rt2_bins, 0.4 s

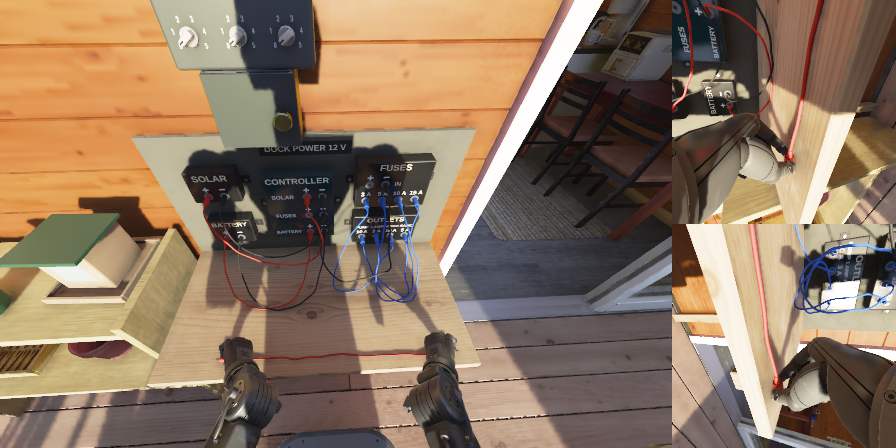R 314 -285 10, 11 -69 -71, 99 9 7, 1, tips 10 29 104, 13 48 106, 6 37 57, -8 34 51, -17 33 47. L 325 239 11, 7 69 -72, -100 9 -1, 0, tips 11 -32 104, 13 -51 106, 6 -36 58, -8 -34 52, -18 -33 47. Base. Camera 130 -5 655, 70 -4 -71, -6 -100 0

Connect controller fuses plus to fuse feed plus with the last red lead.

0 129 128 136 128 129 142 255 128 128 128 128 127 127 128 128 127 128 128 127 128 128 126 130 127 134 126 125 121 255 129 128 128 128 128 128 128 128 126 128 128 125 128 127 126 128 128 128
